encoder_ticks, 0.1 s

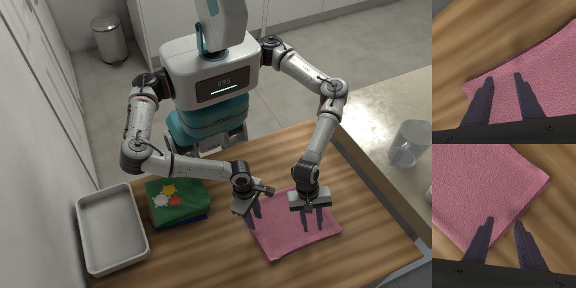R joints 99 26 -110 96 -92 61 38, 514 -63 866, 20 16 -97, 54 -84 -3, 37. L joints 92 15 -105 70 -101 74 33, 618 103 864, 29 11 -95, -40 -89 -23, 36. Torso joints 338. Base. Camera 951 -394 1952, -57 26 -78, 43 90 -2
3170,2349,801,3141,1003,2741,2485,37,3099,2214,859,2844,894,2889,2427,36,338,0,0,2048

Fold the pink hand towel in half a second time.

3176,2367,796,3200,970,2735,2628,37,3090,2164,865,2789,899,2909,2500,36,338,0,0,2048
